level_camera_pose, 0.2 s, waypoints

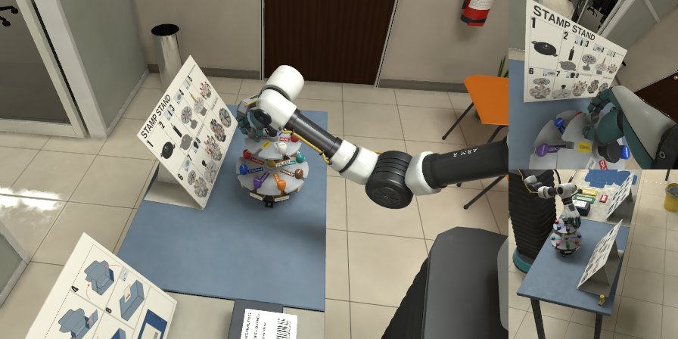R -17 664 801, 0 100 0, -61 0 79, 32, tips 15 22 125, 24 70 125, 6 69 125, -10 41 65, -21 39 59. Base. Camera 888, -1 71 71, 100 1 0
R496666450500600500439500579032t500500500i500500500m500500500r500500500l500500500 B500500500

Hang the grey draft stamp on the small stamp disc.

R495661448500600500434500575038t500496500i500502500m500502500r500499500
